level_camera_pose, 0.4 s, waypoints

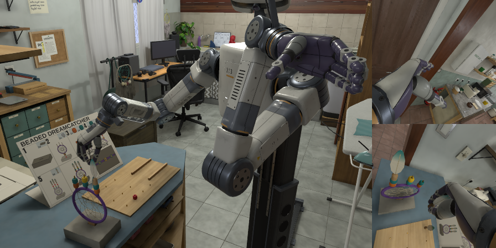R -355 533 931, -5 100 -2, -87 -5 -50, 5, tips 15 36 125, 25 56 126, 6 56 125, -11 43 56, -22 42 51. L 189 98 429, -38 30 -88, -90 13 43, 96, tips 15 12 123, 21 -106 124, 4 -106 125, -13 -107 122, -28 -104 102. Base. Camera 1620, 0 39 92, 100 1 0
R411633483495600498413495450005t500500500i500500500m500500500r500500500l500500500 L547524357462530412410513543096t500500500i500500500m500500500r500500500l500500500 B500500500

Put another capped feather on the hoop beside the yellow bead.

R412625464496600496433494426000t502511497i498494498m500496498
